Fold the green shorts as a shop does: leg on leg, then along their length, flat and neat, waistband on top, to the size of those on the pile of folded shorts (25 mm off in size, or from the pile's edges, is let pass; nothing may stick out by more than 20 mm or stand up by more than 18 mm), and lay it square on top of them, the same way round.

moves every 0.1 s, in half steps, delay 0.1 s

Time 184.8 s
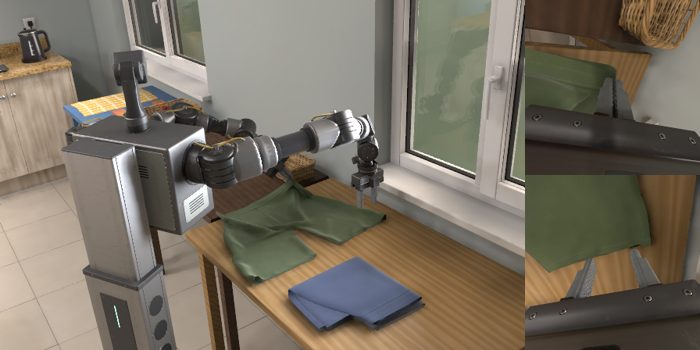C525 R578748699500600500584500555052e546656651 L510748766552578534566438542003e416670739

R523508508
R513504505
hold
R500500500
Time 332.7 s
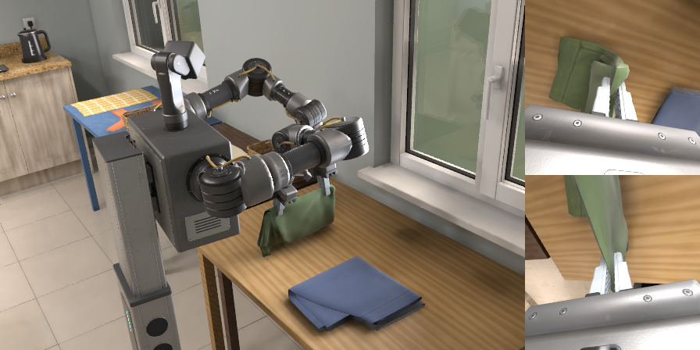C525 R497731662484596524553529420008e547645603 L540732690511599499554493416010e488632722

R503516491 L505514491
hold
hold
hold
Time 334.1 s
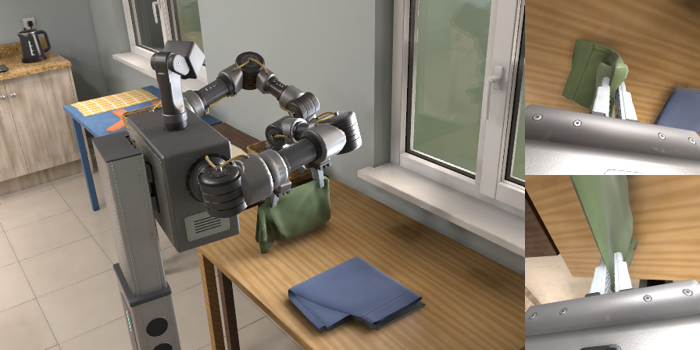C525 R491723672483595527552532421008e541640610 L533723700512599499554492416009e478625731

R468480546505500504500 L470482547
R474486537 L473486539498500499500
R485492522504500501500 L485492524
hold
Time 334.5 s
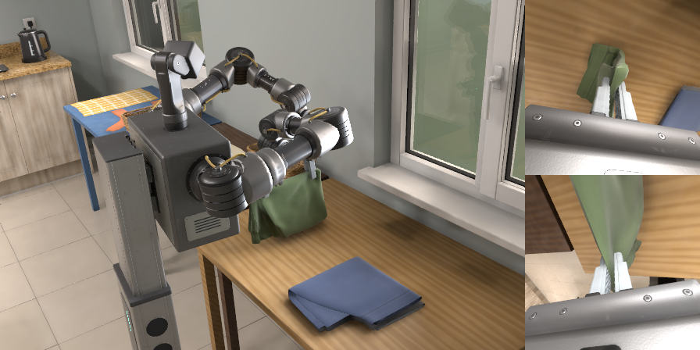C525 R485720681481594529551535421008e537639615 L527720708512599497554491417009e471623737

R500500500
R501500498
hold
hold
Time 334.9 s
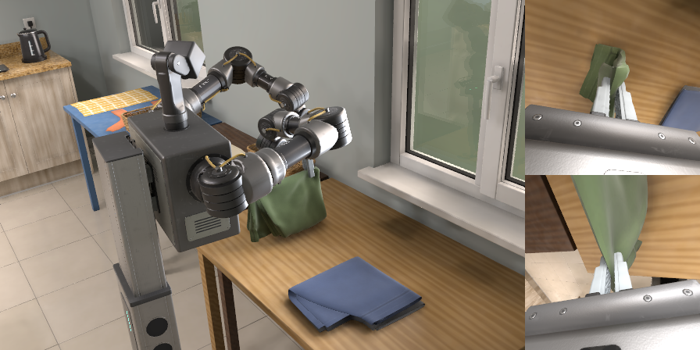C525 R485720681480593530551536422008e537640615 L527720708512599498554491417009e471623737

hold
hold
hold
hold
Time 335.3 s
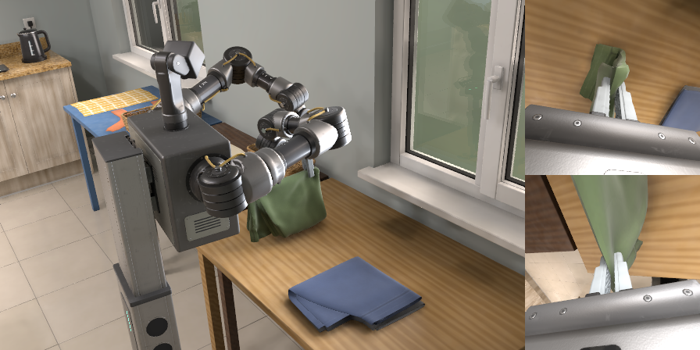C525 R485720681481593530551536422008e537640615 L527720709512599497554491417009e471623737

R503504491 L503504492
R508512484498500499500e507502492 L510512484
R517520472e518504481 L519520471
R525526462496500499500 L527526461
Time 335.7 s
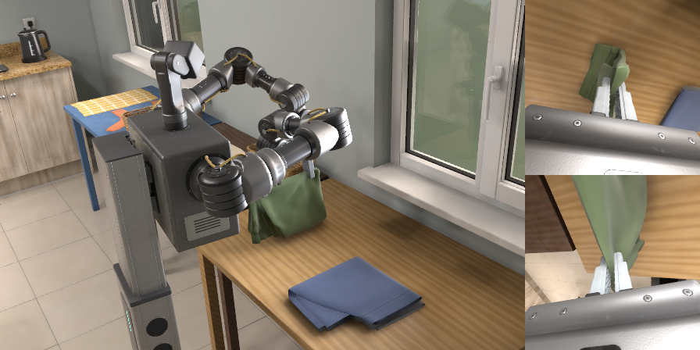C525 R486721680481594530551535422008e538640614 L528721708512599497554491417009e472624737

R530524453 L529524455
R531520450496500499500 L531520452
R532516448494502498500 L534514448502500501500
R532516448495500496500 L534514447e544508450
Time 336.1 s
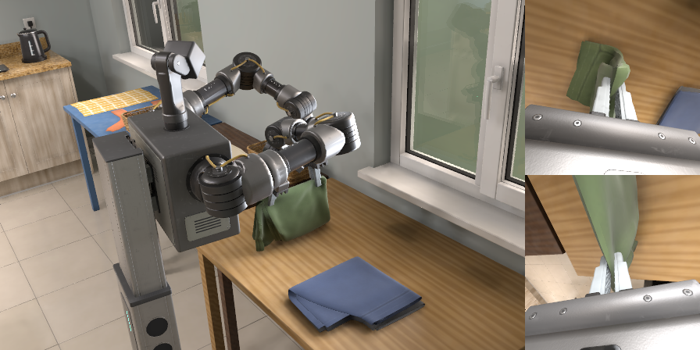C525 R492726671482594528552533421008e544642607 L534726698512599498555492417010e482629728

R531516450495500496500 L533516450
R531520452495500496500 L530520453503500499500
R527526455494500498500 L527526456502500501500
R525534460494500498500 L525532460502500501500
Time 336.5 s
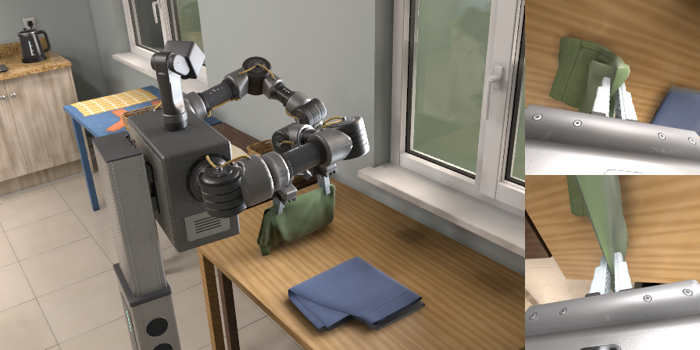C525 R498730661484596525552529420008e549644601 L540730688511599499555493416009e489631719

R523540466494500498500 L523538466
R520544469495500496500 L522542470
R515538476495500496500 L516538478502500501500
R509530482 L511530483
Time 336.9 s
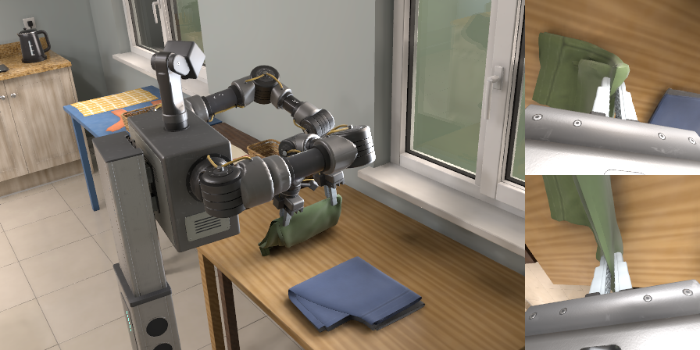C525 R502736655485596522553526419008e550648598 L544736683510599500555494416010e493636714

R503516491 L505516491
hold
hold
hold
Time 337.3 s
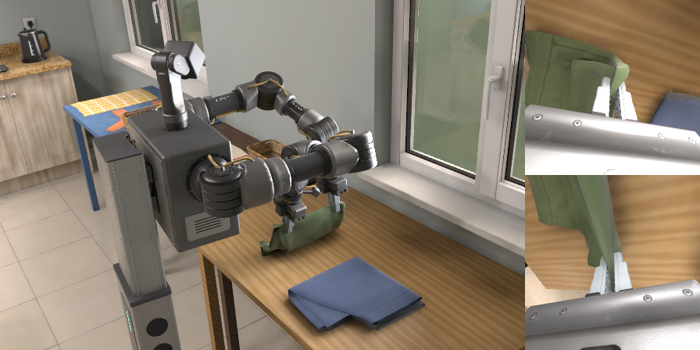C525 R503740653486597520553525419008e551650597 L546741680510600500555495416010e496640711

R502508494498500499500 L502506494
R507518488496500499500 L507516488499500497500
R515528478495500496500e497508501 L514528480497500497500
R519536473493502495500 L518536475
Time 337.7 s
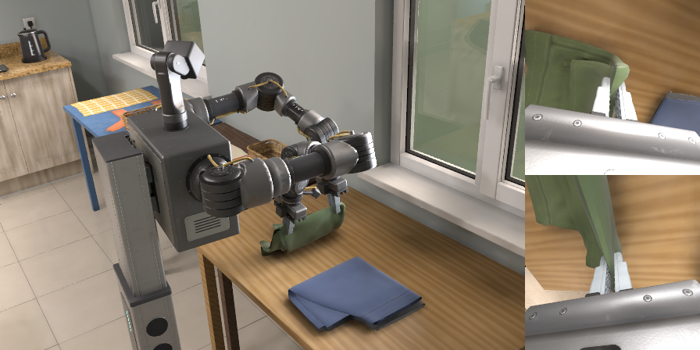C525 R504743651487597519554523419008e551652596 L546742679511599500555494417009e496642709

R518540468491500495500 L520540469496500499500
R518542468491500495500 L520542469497500497500
R521540467491500495500 L521540467495500496500
R521538467491500495500 L522540468495500496500
